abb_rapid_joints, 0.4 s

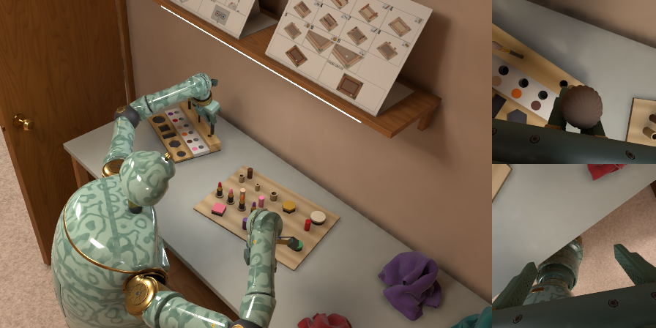R joints 136 54 -91 118 -108 129 -159, 417 -232 199, 0 0 -100, 0 -100 0, 110. L joints 102 81 -65 90 118 -120 -103, 515 565 144, 29 17 -94, 50 -87 0, 16. Torso joints 205. Base. Camera 25 -1054 1413, 28 70 -66, 94 -33 5
T_ROB_R: MoveAbsJ [136.0,54.3,-90.6,118.2,-107.7,128.9,-159.3], vmax, fine, tool0;
T_ROB_R: g_MoveTo 110.0;
T_ROB_L: MoveAbsJ [101.9,80.6,-65.1,90.3,118.0,-119.7,-103.1], vmax, fine, tool0;
T_ROB_L: g_MoveTo 15.9;
Set_torso [205.4];
Set_base [0.0,0.0,0.0];

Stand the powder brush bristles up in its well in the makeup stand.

T_ROB_L: MoveAbsJ [99.9,82.7,-65.1,89.6,115.6,-115.9,-106.5], vmax, fine, tool0;
T_ROB_L: g_MoveTo 0.4;
Set_base [0.2,-0.2,0.0];
